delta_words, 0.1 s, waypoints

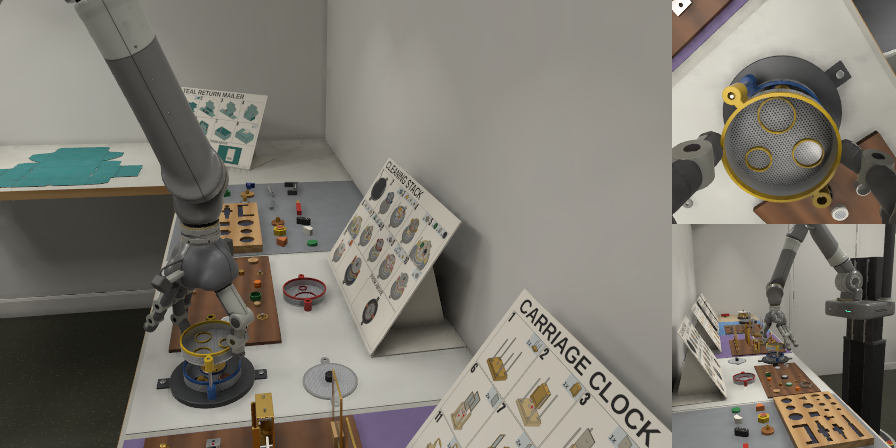R -201 521 771, 0 100 -1, -86 1 51, 90, tips 0 -60 176, 30 106 172, 0 53 178, -30 94 176. Base. Camera 613, 1 38 92, 100 -2 0

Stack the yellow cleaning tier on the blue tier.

R down 17 tipaway 0 close 14t500509500i500502499m500486499r500500500 B500500501
